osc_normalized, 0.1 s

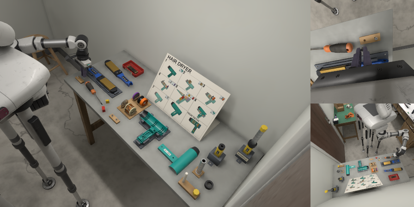R 606 50 58, -13 4 -99, 29 96 0, 8. Base. Camera -140 -793 1021, 60 27 -75, 48 -87 7

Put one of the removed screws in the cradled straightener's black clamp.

[0.089, -0.103, 0.016, 0.000, 0.000, 0.000, 0.91, 0.000, 0.000, 0.000]
